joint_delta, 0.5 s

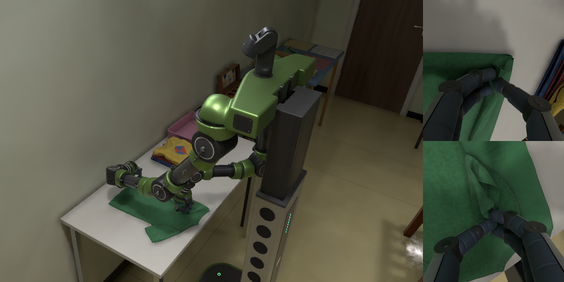R joints -52 -11 112 1 -73 165, 303 26 28, 0 -26 -97, -43 -87 23, 0, tips 0 -7 145, 12 4 147, -12 3 147. L joints -7 28 49 76 -76 84, 616 -22 29, -1 -55 -84, 11 -83 54, 0, tips 0 7 146, 12 -5 147, -12 -7 147. Torso joints 649. Base. Camera -401 1190 1328, 38 -74 -55, -86 -50 8

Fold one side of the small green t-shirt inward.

R529479570532468474500t500524486i500481489m500481489 Lt500476486i500518491m500520490 B500500500
